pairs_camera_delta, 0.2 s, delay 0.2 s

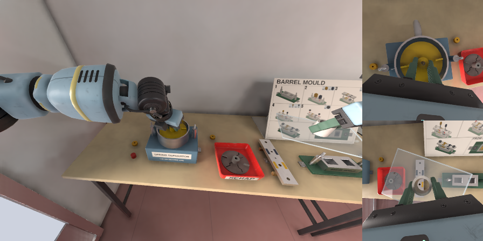R 431 22 367, -5 40 92, 99 -10 10, 41. L -34 26 488, 19 42 89, 92 26 -31, 25. Base. Head 2 39. Camera 468, 0 -78 -63

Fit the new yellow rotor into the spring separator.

R: position x=+0 y=+0 z=-1 grip=-10 | L: position x=+0 y=+7 z=+5 rotation rx=+0.0 ry=+0.0 rz=+0.0 grip=-25 | base forward=+0 left=+0 turn_left=+0.0
